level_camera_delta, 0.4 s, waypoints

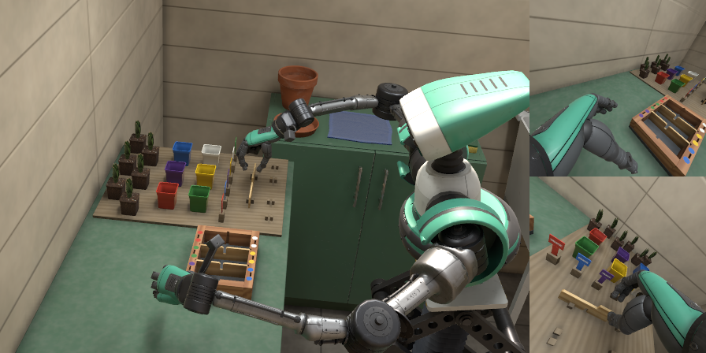R 39 1014 1700, -10 99 1, -99 -10 13, 25, tips 15 27 124, 23 67 125, 6 67 125, -10 40 66, -22 39 59. L -92 981 1133, 28 72 64, 91 0 -40, 96, tips 15 12 123, 21 -106 124, 4 -106 125, -13 -107 122, -28 -104 102. Base. Camera 1964, 4 52 85, 100 -7 0

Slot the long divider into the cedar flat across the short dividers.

R499502500501500500501t500500500i501500500m500500500r500500500l500501499 L499501500 B500500500
